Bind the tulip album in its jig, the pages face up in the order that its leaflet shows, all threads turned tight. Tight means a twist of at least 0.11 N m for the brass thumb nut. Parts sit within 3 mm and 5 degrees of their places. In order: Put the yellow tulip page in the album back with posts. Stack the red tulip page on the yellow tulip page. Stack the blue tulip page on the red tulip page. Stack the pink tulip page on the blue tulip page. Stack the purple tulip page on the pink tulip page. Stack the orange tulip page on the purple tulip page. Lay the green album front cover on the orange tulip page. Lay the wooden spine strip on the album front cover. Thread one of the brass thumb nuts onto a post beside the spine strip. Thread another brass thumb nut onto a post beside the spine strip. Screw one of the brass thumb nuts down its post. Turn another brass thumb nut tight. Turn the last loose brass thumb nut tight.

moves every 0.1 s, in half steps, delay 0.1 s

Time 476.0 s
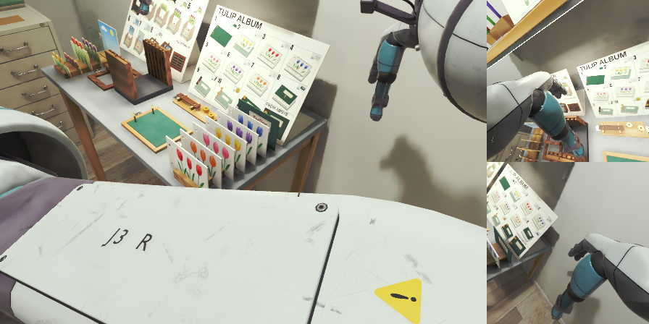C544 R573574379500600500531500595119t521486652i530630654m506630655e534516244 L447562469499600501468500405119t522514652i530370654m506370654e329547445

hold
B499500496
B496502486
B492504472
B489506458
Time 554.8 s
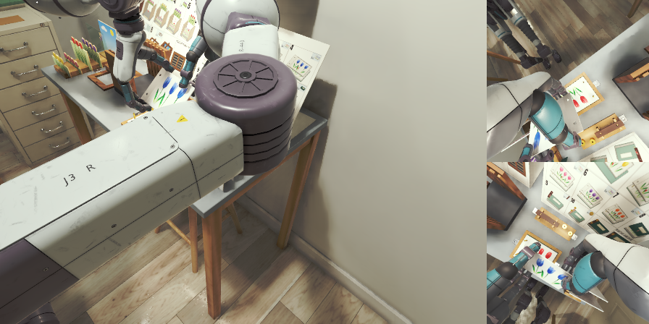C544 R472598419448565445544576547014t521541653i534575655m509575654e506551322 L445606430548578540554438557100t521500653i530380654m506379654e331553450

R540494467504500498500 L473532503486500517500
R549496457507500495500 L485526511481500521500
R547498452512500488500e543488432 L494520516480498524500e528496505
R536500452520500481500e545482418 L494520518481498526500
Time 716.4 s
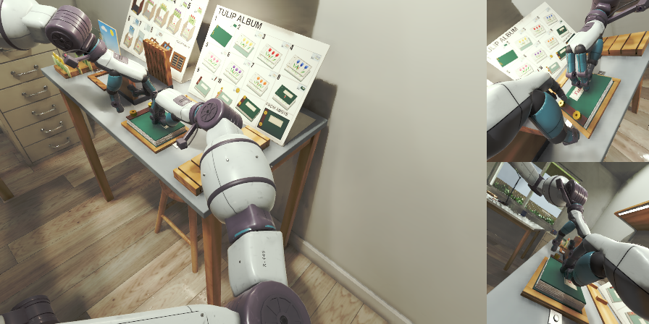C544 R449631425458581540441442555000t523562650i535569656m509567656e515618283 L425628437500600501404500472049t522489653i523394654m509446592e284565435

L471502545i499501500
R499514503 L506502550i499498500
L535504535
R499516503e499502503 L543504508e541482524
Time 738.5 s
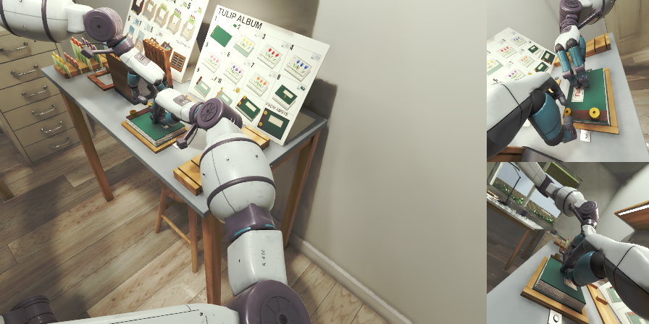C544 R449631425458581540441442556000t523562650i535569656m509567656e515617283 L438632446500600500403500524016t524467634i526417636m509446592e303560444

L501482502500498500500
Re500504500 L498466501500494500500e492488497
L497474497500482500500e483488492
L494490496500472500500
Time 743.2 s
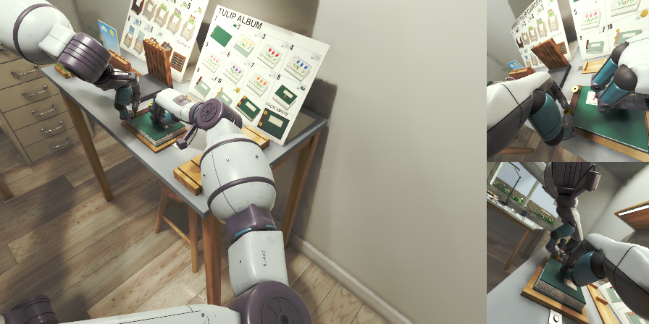C544 R449631425458581540441442555000t523562650i535569656m509567656e515618283 L425632435500600500494500400006t524463632i527429635m509445589e318555448

L501502502m500500496
Lt501489496m500500496
Lm500500496
hold
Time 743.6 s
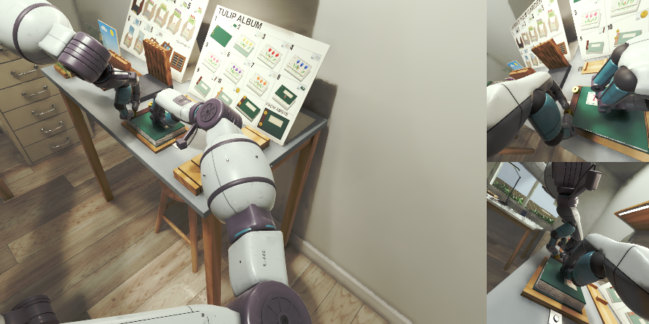C544 R449631425458581540441442555000t523562650i535569656m509567656e515618283 L425631435500600500494500400005t524463633i527429636m509445584e318555448

Lm500500496
L501504502500502500500
L501504502500516500500
L501504502500532500500m500499498
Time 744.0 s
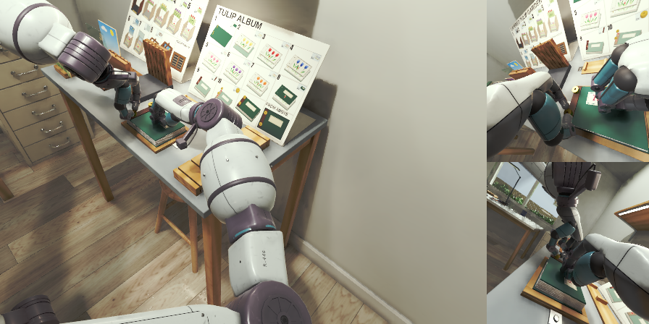C544 R449631425458581540441442555000t523562650i535569656m509567656e515618283 L425631435500600500492500400005t524463633i527429636m509445580e316556448

L502504504500538500500e451506488
L502504504500540500500
L502504504499540498500
L502504504499538498500
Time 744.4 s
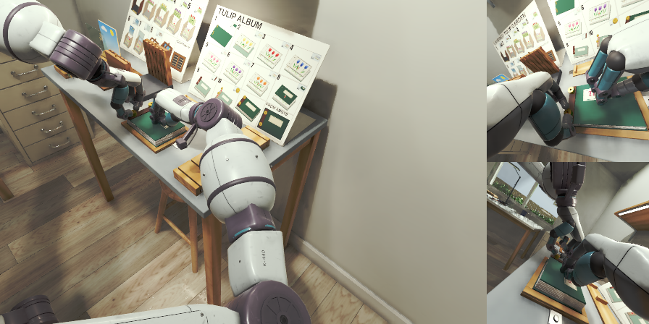C544 R449631425458581540441442555000t523562650i535569656m509567656e515618283 L425631435499600500464500407006t524463633i527429636m509444578e306558445

L502504504499538498500
L502502504499540498500
L503502503499540498500
L503502503499540498500
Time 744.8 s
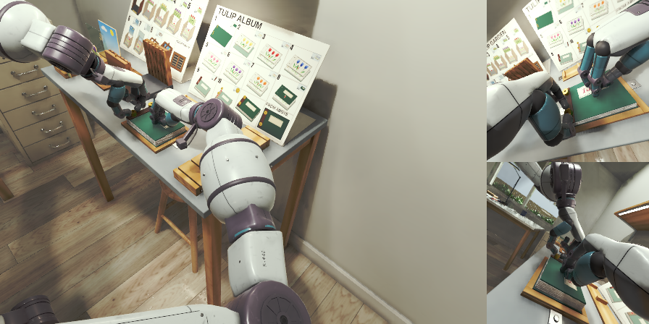C544 R449631425458581540441442555000t523562650i535569656m509567656e515618283 L426631435499600500439500421006t524463633i527429636m509444578e297561442

L501502502499540498500
L501502502499538498500
L502502504499538498500
L503502503499540498500
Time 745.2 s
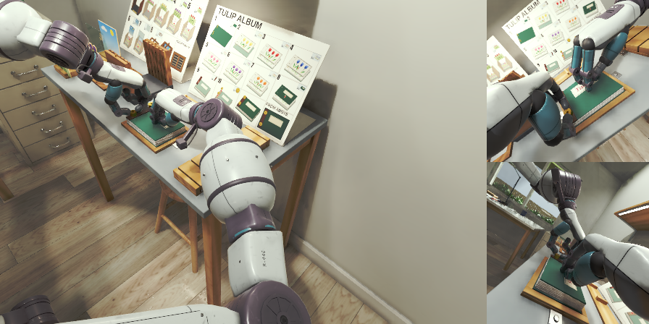C544 R449631425458581540441442555000t523562650i535569656m509567656e515618283 L426632435499600500419500442006t524463633i527429636m509444578e291563439

L503502501499540498500
L502502504499538498500e486498493
L502502504500538500500
L503502501500538500500
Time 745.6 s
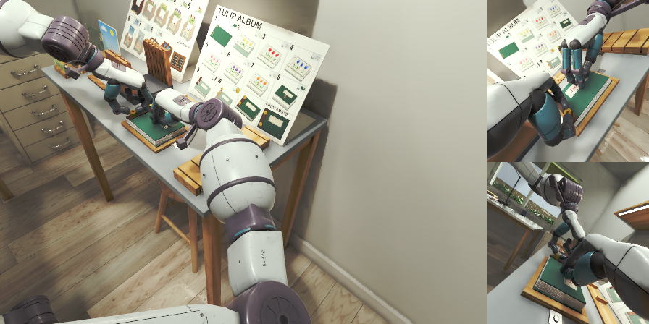C544 R449631425458581540441442555000t523562650i535569656m509567656e515617283 L427632435500600500405500468006t525463633i527429636m509444578e288563437

L503502501499538498500
L502502504499536498500
L502502504499522498500
R499514503
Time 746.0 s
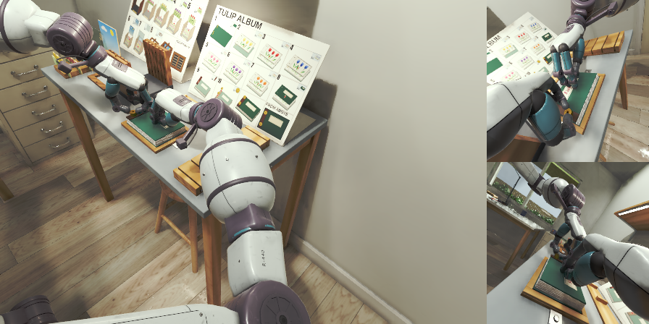C544 R449631425458581540441442555000t523562650i535569656m509567656e515617283 L427632435500600501400500494006t525463633i527429636m509444578e288563437

hold
hold
L501504502499516503500
L501504502501532502500
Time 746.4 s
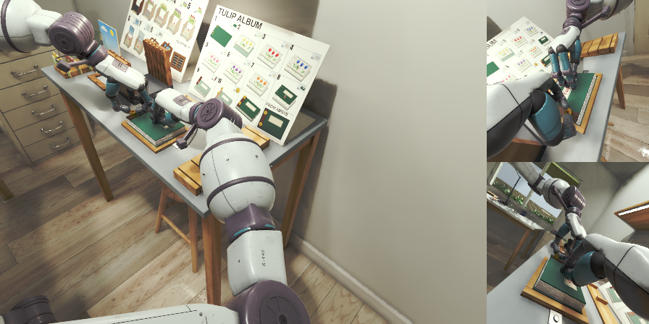C544 R449631425458581540441442555000t523562650i535569656m509567656e515617283 L427631435500600501400501497006t525462633i527429636m509444578e288563437

L501504502500536500500
L501504502500534500500
L501504502498522501500
hold
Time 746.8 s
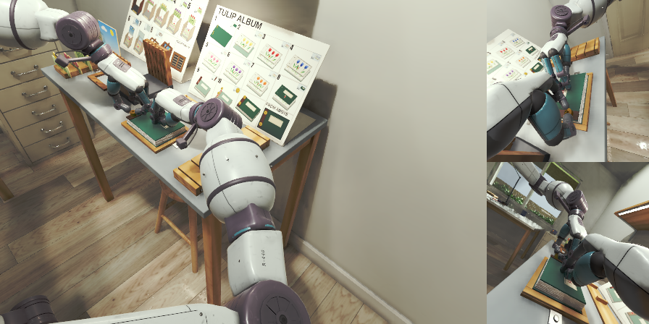C544 R449631425458581540441442556000t523562650i535569656m509567656e515617283 L427631435500600501402500522006t525463633i527429636m509444578e291563439

hold
Re500502500 L501504502500516500500e508492503
L501504502500532500500
L501504502500536500500i502512493
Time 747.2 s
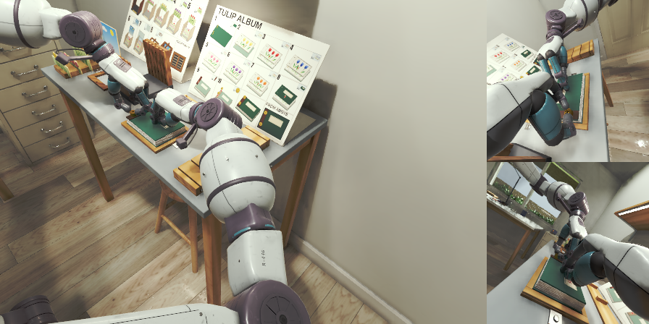C544 R449631425458581540441442556000t523562650i535569656m509567656e515617283 L427631434500600501405500531006t525462633i527429636m509444578e293561439

L501504502500534500500
L501504502500522500500
L501504502498508501500
hold
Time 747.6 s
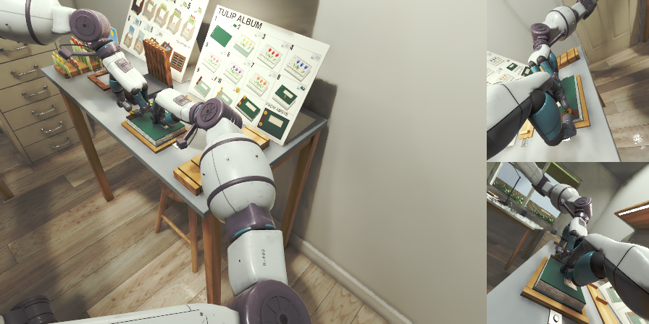C544 R449631425458581540441442555000t523562650i535569656m509567656e515617283 L428631434501600501413500549006t526462633i527429636m509444578e296561441

hold
Lt499492497i502510495
Lt500497499i501503498
L499504503t500501500i500499500
hold
Lt500502500i500499500
Lt500502500i500499500
Lt500504500i499497500
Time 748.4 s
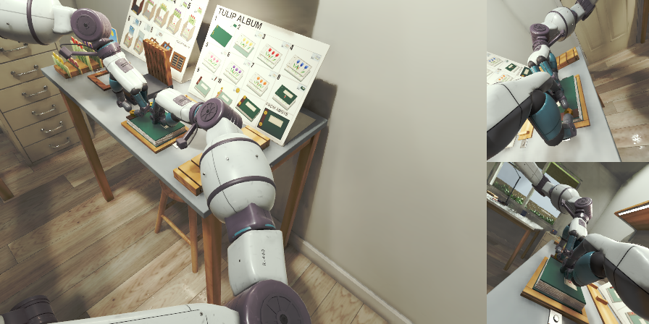C544 R449631425458581540441442556000t523562650i535569656m509567656e515617283 L427632434500600500413500549008t526464633i527427636m509444578e296561441

Lt500506500i499491499m500501504
Lt499506500i498487498m500502508
Lt499502500i499492499m500502509
Lt499499500i500497500m500501509
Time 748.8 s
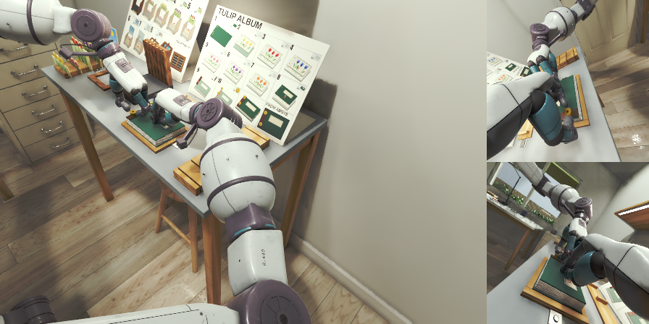C544 R449631425458581540441442556000t523562650i535569656m509567656e515617283 L427632434500600500413500549018t525470633i526417635m509446584e296561441

Lt499497501i500501501m500499507
hold
Lt500498500i500501500
hold
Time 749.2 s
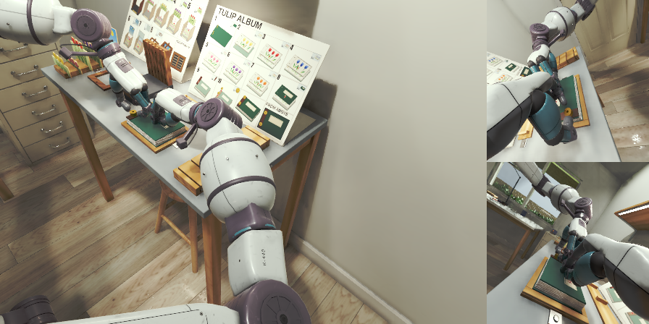C544 R449631425458581540441442556000t523562650i535569656m509567656e515617283 L427632434500600500413500549016t524467634i526416635m509445592e296561441

L501498502
L501482502500498500500
L501468502500494500500
L501474502500484500500
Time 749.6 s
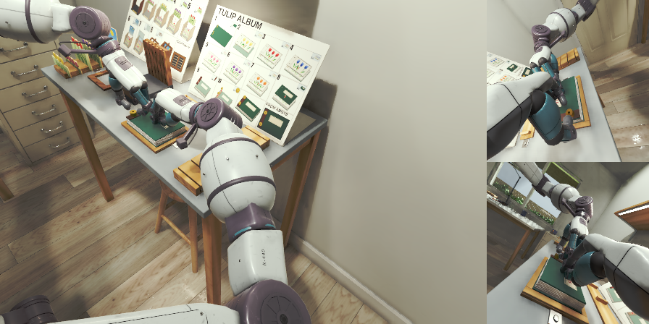C544 R449631425458581540441442556000t523562650i535569656m509567656e515617283 L427628434501600500412500547015t524466633i526417635m509445592e295561440

L501492502500472500500
L499500503500466500500
L498502501500464500500
L498502501500462500500
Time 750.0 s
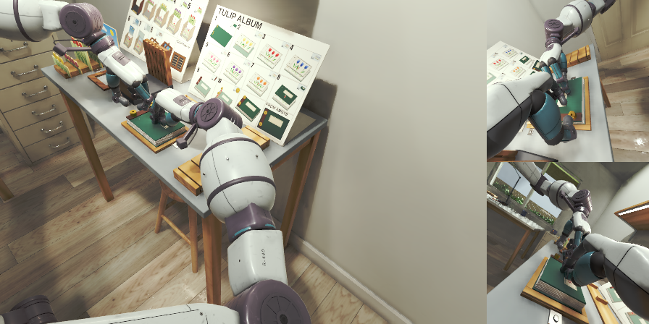C544 R449631425458581540441442556000t523562650i535569656m509567656e515617283 L427627434500600500403500525015t524466633i526417635m509445592e291562438

L498502501500462500500
L498500501500464500500
L499500503500464500500
L499502503500462500500
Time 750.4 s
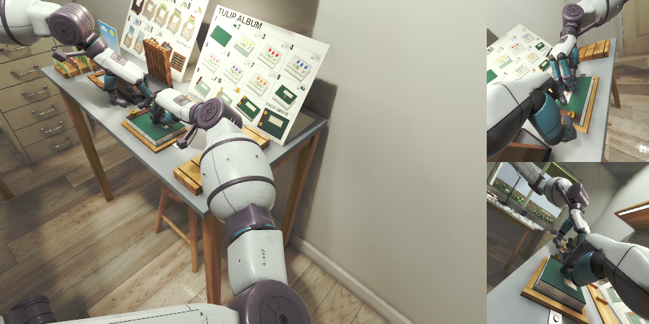C544 R449631425458581540441442556000t523562650i535569656m509567656e515617283 L427627434500600500400500497015t524466633i526417635m509445592e288563437

L500502500502462499500
L500502500502464499500
Re500502500 L500502500500464500500e503492501
Re498510501 L499502503500462500500
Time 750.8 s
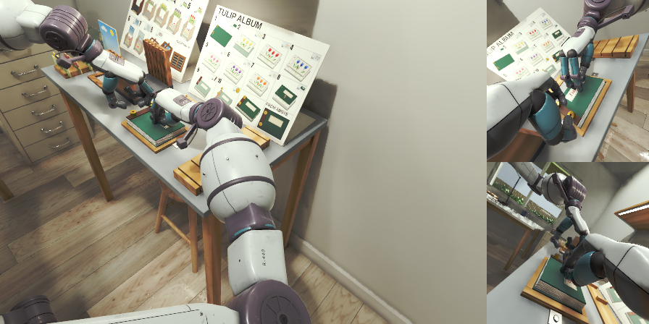C544 R449631425458581540441442556000t523562650i535569656m509567656e515617283 L426627434500600500405500469015t524466633i526417635m509445592e287563437

L499500503500462500500
L498504501500464500500
L501502502500464500500
L500502500501462502500e527484512
